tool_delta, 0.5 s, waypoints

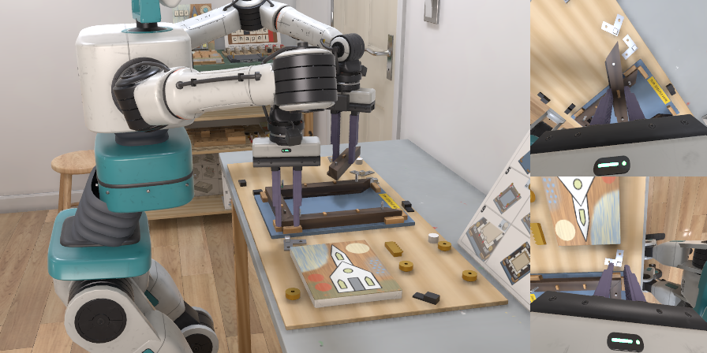R 32 509 1178, 0 100 0, -100 0 1, 24. L 176 468 1450, -1 100 0, 93 1 -38, 27. Base. Camera 1350, -1 33 94, 100 3 0

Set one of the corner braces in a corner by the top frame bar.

R500500500 L446600509499501439473 B500500500
